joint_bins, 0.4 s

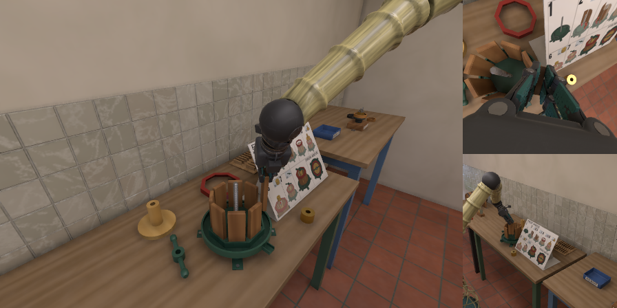R joints 142 11 51 116 103 68 124, 656 10 243, 42 -31 -85, -60 -80 0, 11. Torso joints 564. Base. Camera 301 409 575, 71 -54 -45, -62 -78 -2

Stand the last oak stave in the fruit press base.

118 119 123 127 120 121 142 0 128 128 128 128
